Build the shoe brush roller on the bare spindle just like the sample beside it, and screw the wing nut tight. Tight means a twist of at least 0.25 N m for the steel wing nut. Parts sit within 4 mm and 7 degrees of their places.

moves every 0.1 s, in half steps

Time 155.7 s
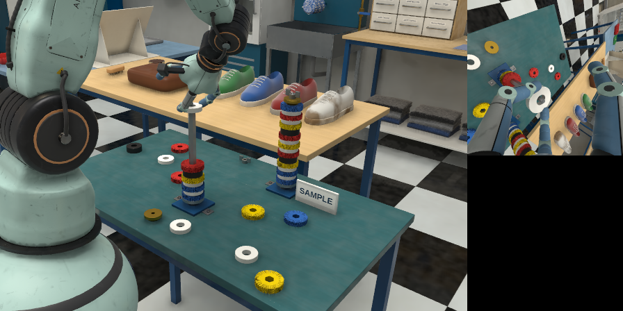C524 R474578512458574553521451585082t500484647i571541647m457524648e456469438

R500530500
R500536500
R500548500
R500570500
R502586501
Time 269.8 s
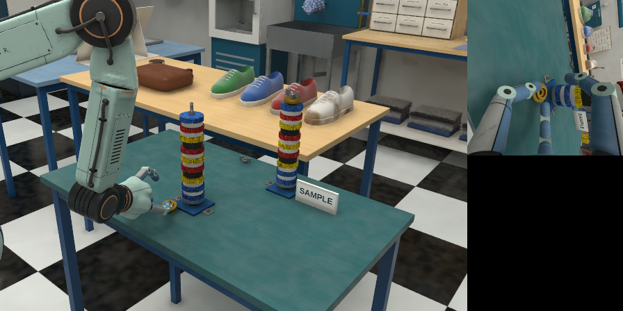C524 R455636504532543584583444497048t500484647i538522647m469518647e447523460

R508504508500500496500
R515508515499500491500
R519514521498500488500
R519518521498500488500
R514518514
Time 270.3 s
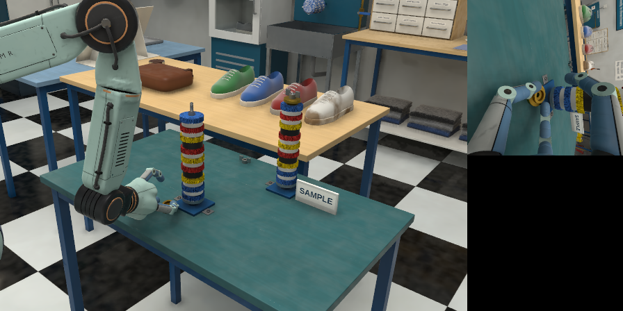C524 R459639508535541584578438498048t500485647i538522647m469518647e447527464

R506512507
R502508501
R502506501m499499500
Rm498497501
R500504500500500500500m496495501
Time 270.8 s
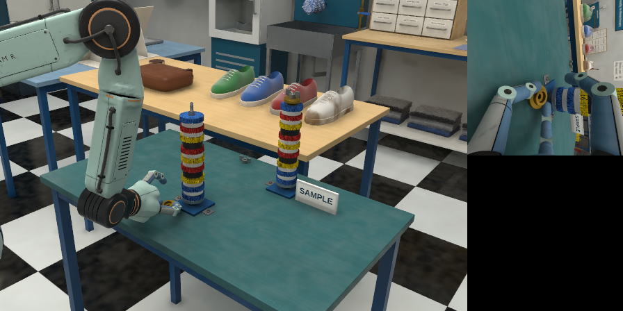C524 R460641508536541584578437498047t500485647i538522647m471520646e448529465

hold
Rt500499500m495495501
Rm501493501
Rm500492501
hold
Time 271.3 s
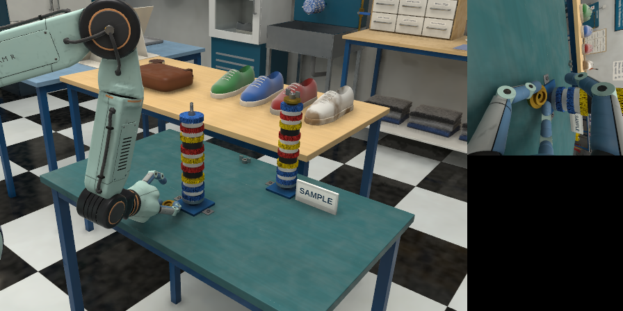C524 R460641508536540584577436497047t500484647i538522647m471519647e448529465

hold
Rt500501500
hold
Rt500502500
hold
R501504503
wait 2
R502502501
hold
R499502502
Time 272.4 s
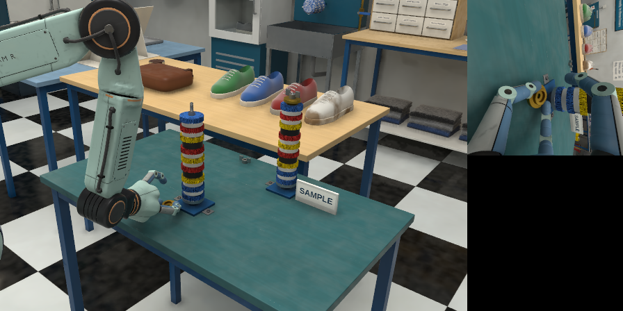C524 R460641508536541584577437497047t500484647i538522647m471519648e448529465

R499502502
Rt500501499
Rt500501498
hold
Rt500502498
hold
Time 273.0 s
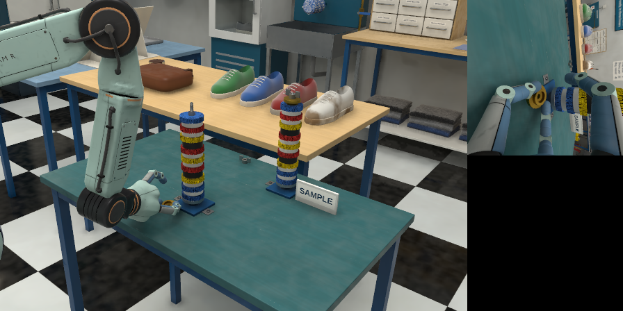C524 R460640508536541584577437497047t500484646i538522647m471518648e448529465

Rt500503500
R500502500
R500500500
R500498500
hold
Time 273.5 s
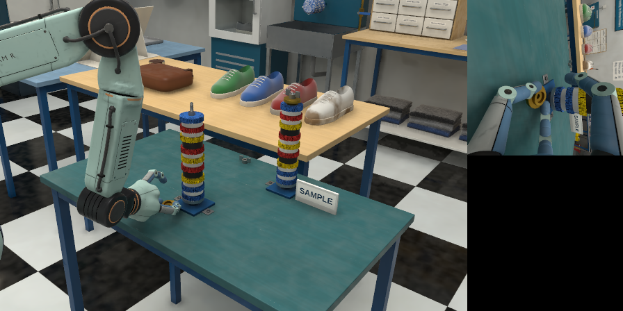C524 R460640508536541584577437498047t500485647i538522647m470517648e447528465

Rt500499500
R498502499500500500500m501494500
Rt500498500
Rm500494500
Rt500501499m500494500
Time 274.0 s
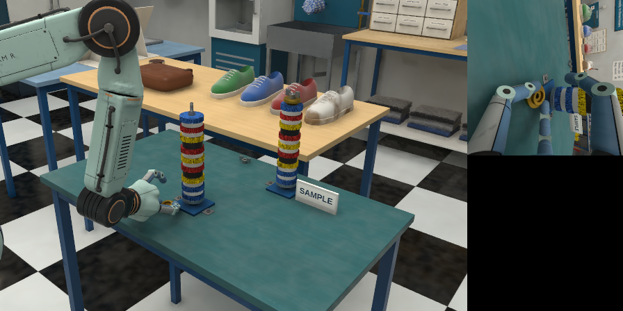C524 R460640508536541584577436497047t500483647i538522647m471515648e448528464

Rt500503499m500494500
R500500500
R500498500
hold
R500500500
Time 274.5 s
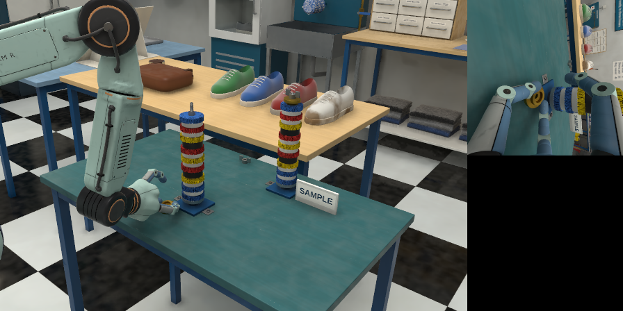C524 R460640508536541584577437498047t500484647i538522647m470514649e447528464

hold
hold
Rt500501500m511500498
hold
Rt500502500
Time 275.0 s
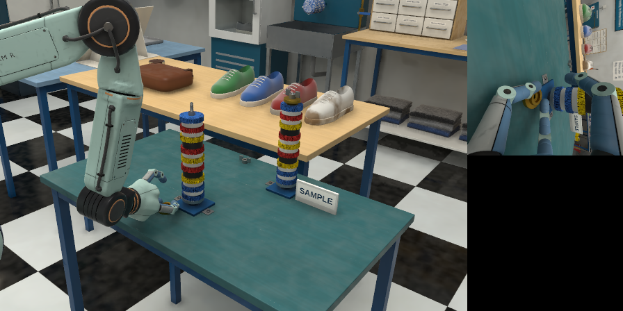C524 R460640508536541584577437498042t500485647i538522647m477514648e447528464

Rt500501500m505500499
Rt500499500m502500499
Rt500499500
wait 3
Rm495501500
hold
Rm495501500
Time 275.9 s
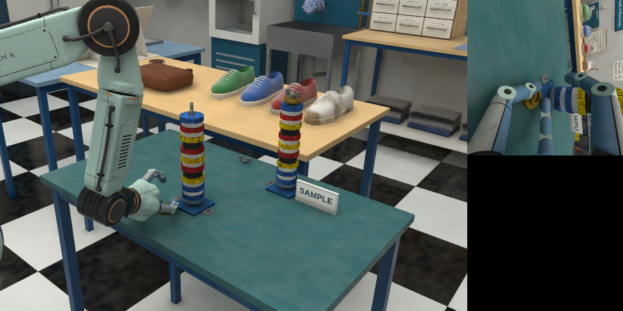C524 R460640508536541584577437498041t500485647i538522647m479514646e447528464

Rm494502500
Rm494503500
Rm494503500
hold
hold
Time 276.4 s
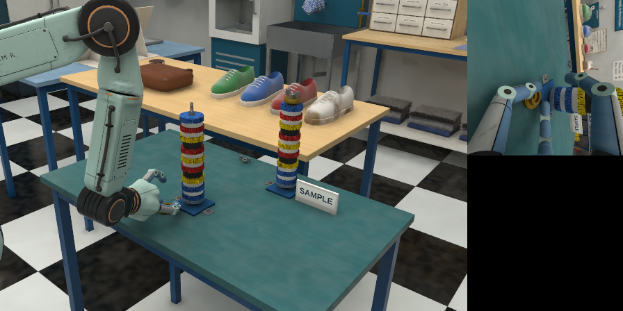C524 R460640508536541584577437498047t500485647i538522647m470517646e447528464

Rm499501500
hold
hold
R500500500497500503500
R500500500493500506500
R500500500489502511500
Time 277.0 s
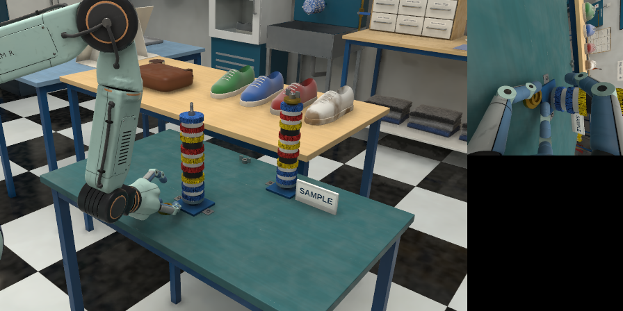C524 R460640508535543583579438499048t500485647i538522647m469518646e447526465

R500500500485502515500
R498500499486500514500
R498502499489500511500
R500504500492500508500
R500504500
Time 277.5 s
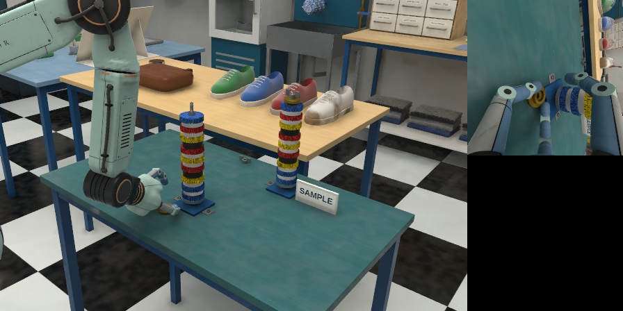C524 R460641508530556577585448505048t500485647i539522647m469518646e443519467

R500504500
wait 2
Rm498499501
Rm497498501
hold
Rm496497501
R499504502499500497500
R499504502497500497500
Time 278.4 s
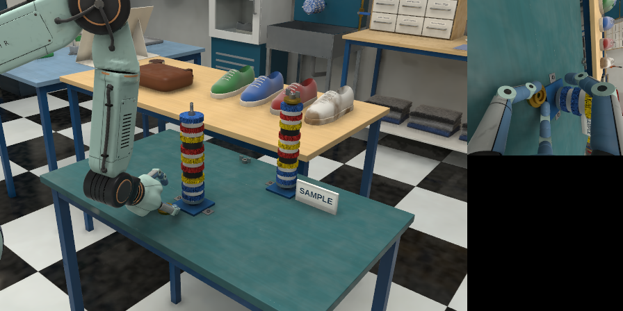C524 R460641508531556577584447505048t500485647i539522647m470518647e443519467

R499504502499500497500m495497501
Rm495497500
Rm495497500
Rt500499501
Rt500498501m503494500
Rm503495501
Rt500497501
R500504500
Rt500497501
hold
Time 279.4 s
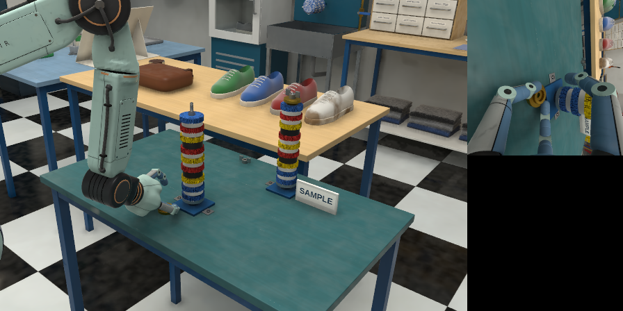C524 R460641508532555577583445505047t500485647i539522647m471517648e443519467

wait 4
Rt500500499m504498501
Rt500500499
Rt500500501
hold
Rt500498502m502497500
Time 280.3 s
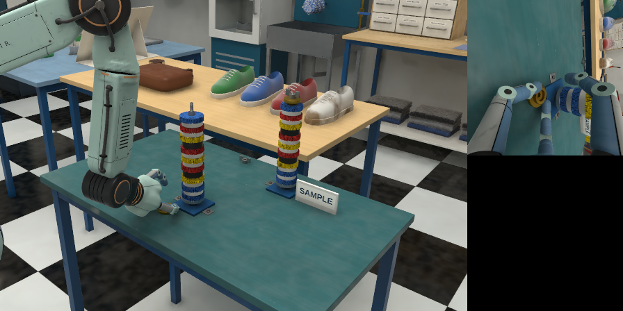C524 R460641508532556577584445505045t500486646i539522647m473518649e443520467

Rt500497502
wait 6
Rt500498499m507493498
Rt500497499m507492498
Rt500496499
Rt500496500
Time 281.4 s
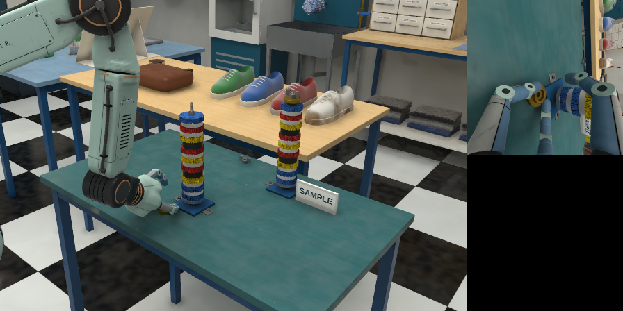C524 R460641508532556577584445505045t500484645i539522647m474516649e443519467

Rt500497502
Rt500499503
hold
hold
Rt500500501
Rt500499500
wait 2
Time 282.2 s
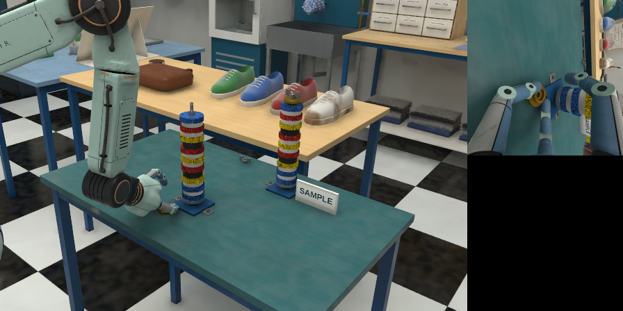C524 R460641508531556577584446505044t500485646i539522647m474516650e443519467

R500500500t500499500
R500496500
R500490500
R499486497t500502500
R499486497t500503500
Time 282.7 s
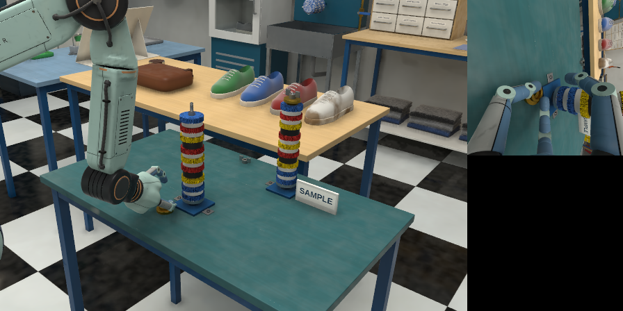C524 R460639508531556577584446505040t500484647i539522647m479511648e443517467

R499488497t500501500m502498499
R499492497
hold
hold
R507502509
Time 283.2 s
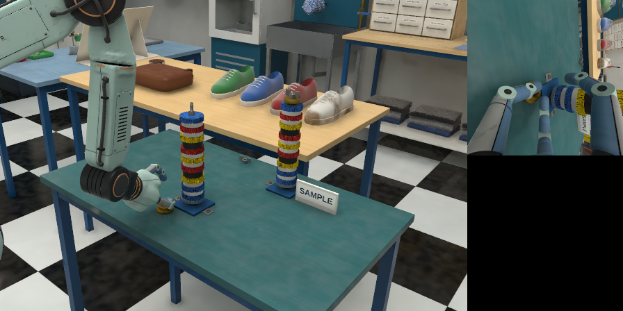C524 R459638507531556577584446505038t500485647i539522647m481509647e442516466

R513504521
R512510522
R509516515
R502514501
R496510488
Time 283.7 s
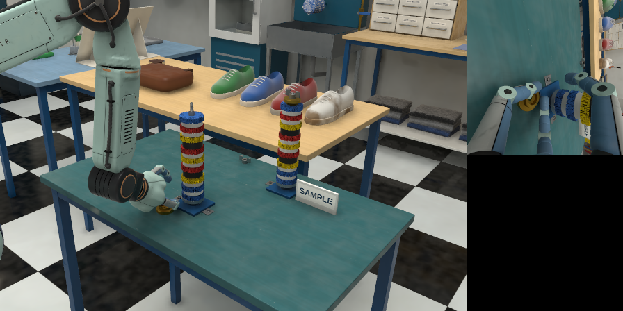C524 R462641511531556577584446505038t500485647i539522647m481509647e442518469

R492504477
R491502475t500499500
R491500475
R490500477
R491498479
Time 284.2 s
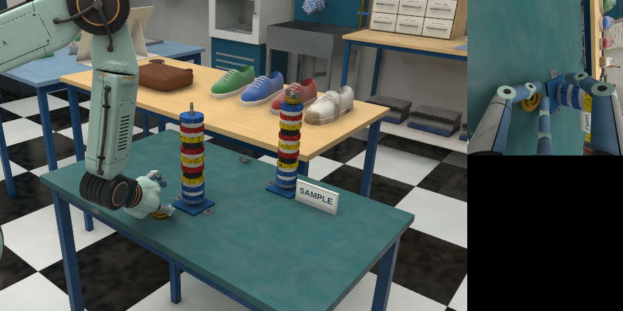C524 R459641504532556577584446505039t500484647i539522647m481510647e444519464

R491494479
R495480487495500502500
R499468493490500504500
R498462495482498508500
R495462491472498510500
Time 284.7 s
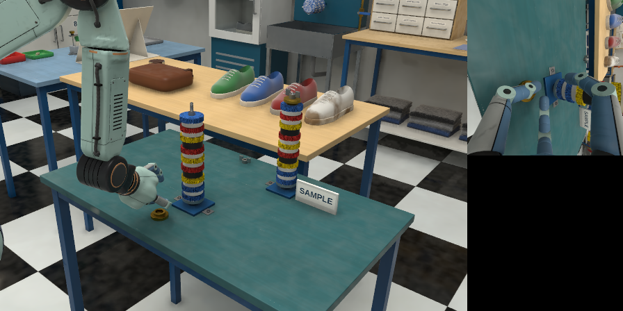C524 R458634501529564571586450511039t500484647i539522647m481509647e439509463

R495460487467498512500
R495460487467496512500
R496464488469498511500
R499470491473498508500
R500478494482498506500
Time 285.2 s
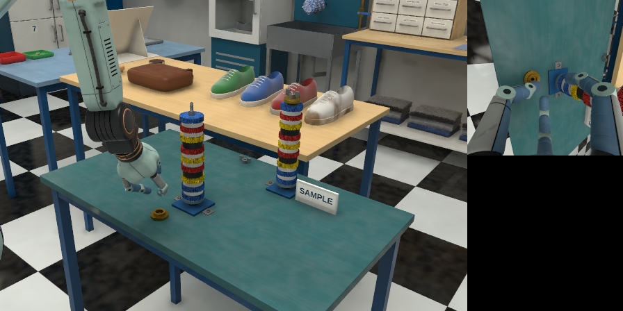C524 R457626497521582553589462524039t500484647i539522647m481509647e422489466

R500488496490500504500
R501494498492500503500
R500496500
hold
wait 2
Rt500497501i502501500m497502501
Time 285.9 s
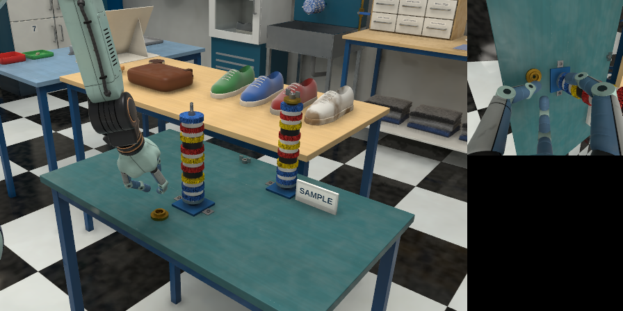C524 R456624497519586548590466526039t500484647i539522647m481509647e419487467

Rt500481505i510506502m485509504
Rt500461506i521512502m467520504
Rt500449501i527516500m458526500
Rt500457496i522513498m464523495
Rt500473494
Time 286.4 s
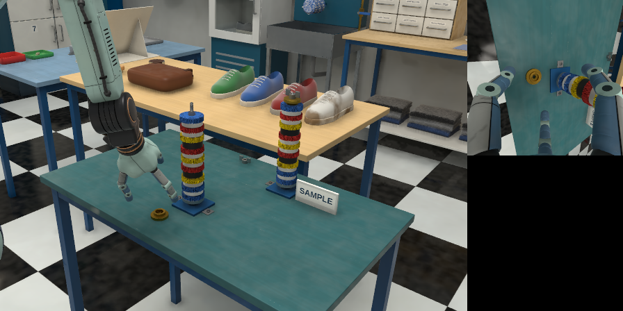C524 R456624497519586548590466526128t500431651i566538648m439535650e419487467

Rt500486495
hold
Rt500497499
Rt500500501m499500500
R502502501497498501500t500514501i490494500m510494500
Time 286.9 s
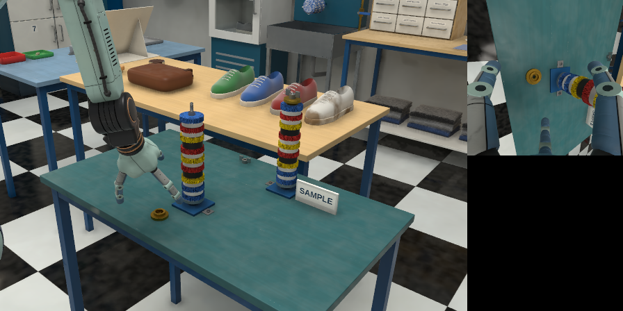C524 R456624497519586548590466526142t500416646i571541647m429541647e419487467

R504508502495496502500t500514500
R506512502490490503500t500510499i491495499m509495499
R506514502485484505500t500506499i492495499m509495499
R506514502481480505500t500506500i491495500m510494500
R506512502478478506500t500506500i490494500m510494500
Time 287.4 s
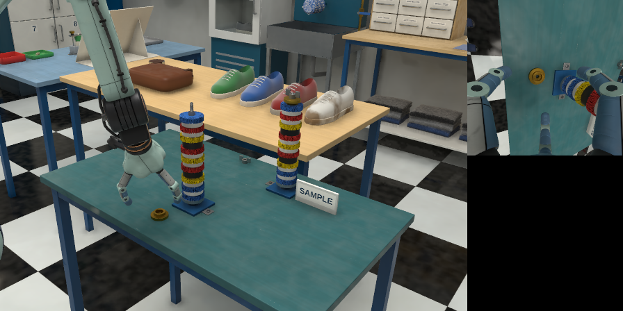C524 R457627497510591540587472540112t500434647i555532647m446531646e420488469

R505512504476478505500t500506500i490494500m511494500
R504514506475478503500t500507500i490495500m510494500
R504514506473476502500t500508500i490494500m510494499
R503516508473478502500t500509500i490494496m510494495
R503518510473478502500t500509500i490494492m510494491
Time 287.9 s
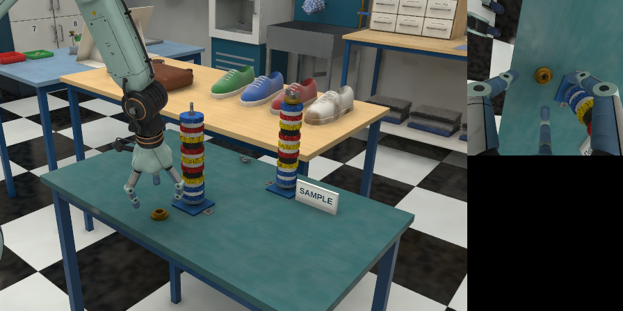C524 R458631498501598519577487562080t500446647i539523646m462522645e420491476

R501520509474480500500t500509500i488493487m512493488
R501520509478484500500t500511495i489494490m510494491
R501520509484488498500t500512491i492496494m503498495
R500520506490494498500t500512489i497499498m502499499
R500514504494496500500t500512491i498499500m502499500
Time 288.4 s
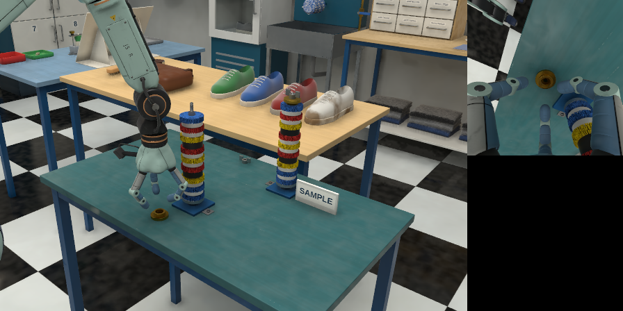C524 R458637499500600501568499573047t500464638i525515633m474515633e422496483

R501510503t500508496i498499499m502499499
Rt500499503i494496497m506497497
R499502502t500496502i500499500m501499500
Rt500500498
R500500500t500504496
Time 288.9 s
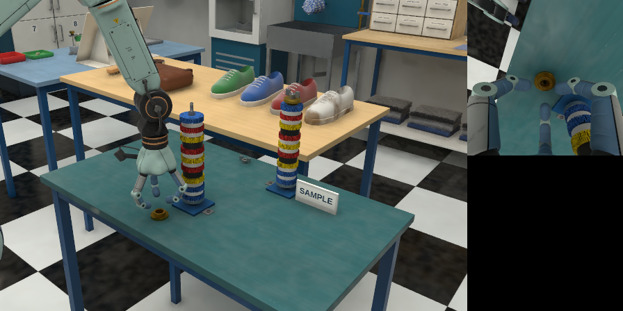C524 R458638500500600500567500574040t500468635i523513632m477513632e422497484

hold
Rt500503499
R500506500t500496500i505503500m495503500
R502518501
R503526503
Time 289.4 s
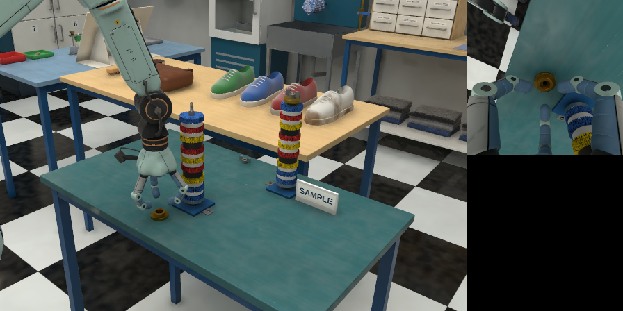C524 R458640500500600500567500574046t500469633i527515633m473515633e423499484

R501530503t500499500
R500528500
R500520500
R500512500
R500506500
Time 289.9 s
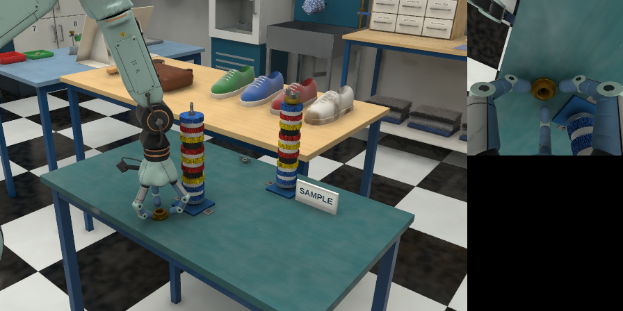C524 R458646500500600500567500574049t500467633i528516633m472516633e426503486

R500504500
hold
hold
hold
R498500499
R497502497
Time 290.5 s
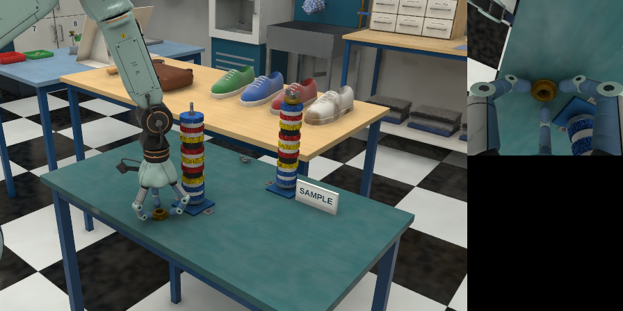C524 R458646500500600500567500574049t500467633i528516633m472516633e426504486

R497506497
R498510499
R500508500
R500504500
R500502500
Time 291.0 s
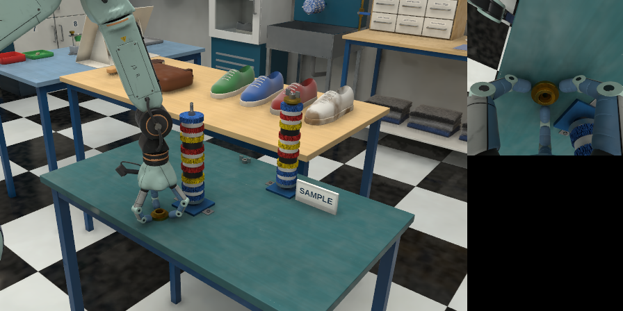C524 R458648500500600500567500574049t500467633i528516633m472516633e427505486

R500502500
R500502500
R500502500
R500502500
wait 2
Rt500512500i489494500m511494500
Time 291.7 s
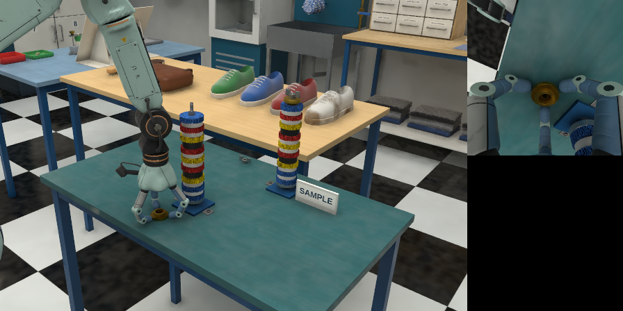C524 R458649500500600500567500574049t500468633i528516633m472516633e427505487

R500502500
Rt500507500i489494500m511494500
Rt500501498i498499498m503499498
Rt500504496i495498495m505497495
R500504500t500506496i492496494m508496494
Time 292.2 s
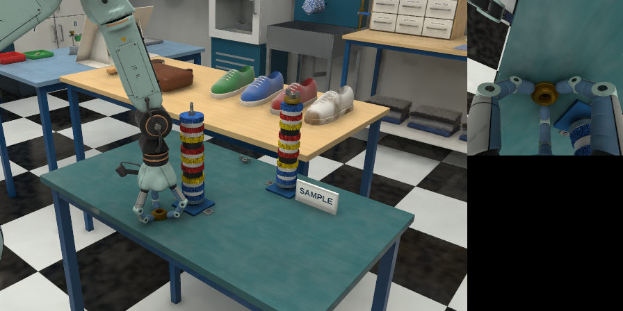C524 R458649500500600500567500574038t500474633i524513633m476513633e427505487

R500500500
hold
R500500500
R500502500
hold
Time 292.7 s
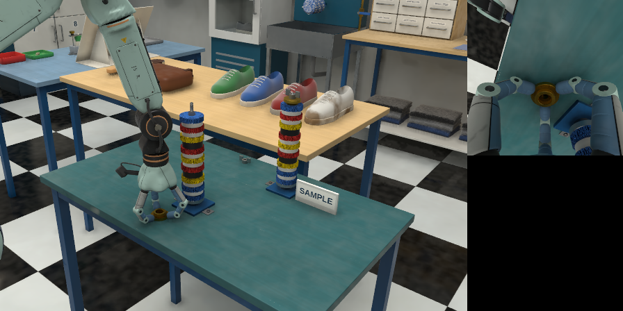C524 R458649500500600500567500574037t500474632i523513632m476514632e427505487

R500502500
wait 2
R500498500
R500496500
R500492500
R500488500
R500484500
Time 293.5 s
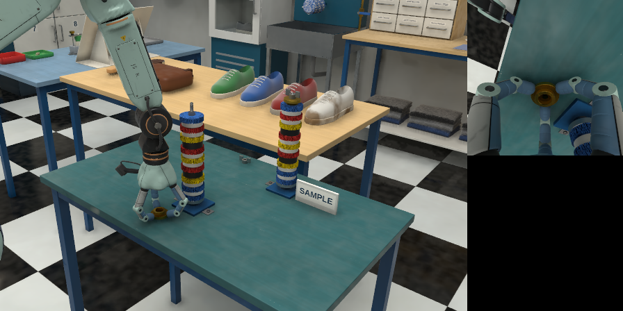C524 R458647500500600500567500574037t500474633i523513632m477514632e427504486

R500484500
R500486500
R500490500
R500494500
hold
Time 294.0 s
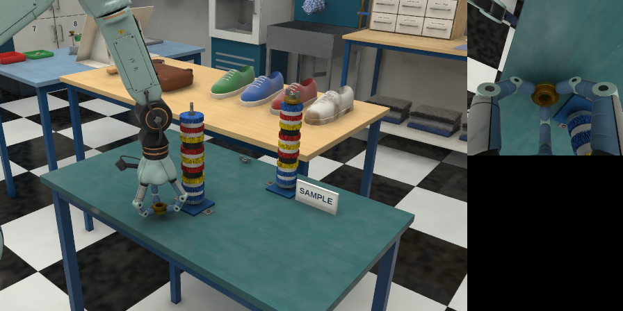C524 R458644500500600500567500574037t500474633i523513632m477514632e425502485

hold
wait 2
R503498497501496498500
R508498492503490499500
R513500488505484498500
R522500483508476497500
